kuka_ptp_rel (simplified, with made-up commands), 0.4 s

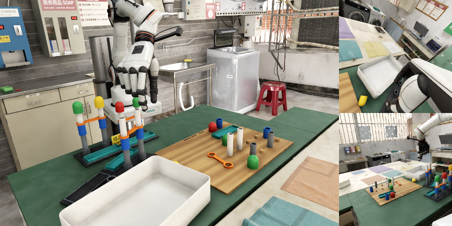R joints 7 16 87 -44 58 42, 722 -139 1085, 6 4 -100, 66 -75 1, 34, tips 21 28 177, 22 105 178, 9 62 105, -14 57 94, -30 56 85. Torso joints 478. Base. Camera 1417 -451 1317, -82 46 -34, 50 86 -6

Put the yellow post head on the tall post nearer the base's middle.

PTP_REL {A1 -2.86, A2 1.76, A3 -0.29, A4 -6.81, A5 5.06, A6 19.80}
GRIP(33.7)
